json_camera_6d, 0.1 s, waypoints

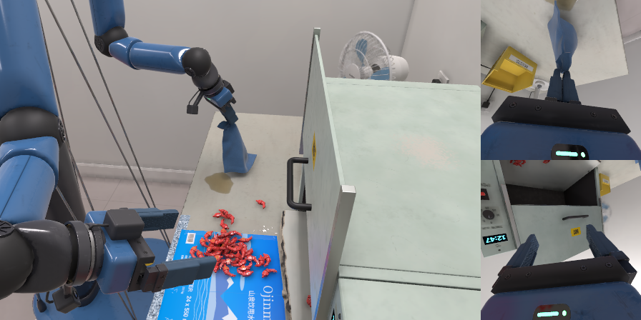R -74 110 529, 75 5 66, -56 -48 68, 94. L -27 -126 1186, 38 57 73, -58 -47 67, 6. Camera 762, 1 -82 -57
{"right": {"position": [-0.074, 0.110, 0.529], "rotation": [-0.349, 0.877, 0.329, -0.560, -0.477, 0.677], "gripper": 0.094}, "left": {"position": [-0.027, -0.126, 1.186], "rotation": [-0.722, 0.676, -0.148, -0.576, -0.467, 0.671], "gripper": 0.006}}

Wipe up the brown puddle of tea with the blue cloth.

{"right": {"position": [-0.075, 0.110, 0.529], "rotation": [-0.361, 0.875, 0.322, -0.553, -0.479, 0.681], "gripper": 0.094}, "left": {"position": [-0.041, -0.145, 1.144], "rotation": [-0.725, 0.673, -0.143, -0.570, -0.471, 0.673], "gripper": 0.006}}
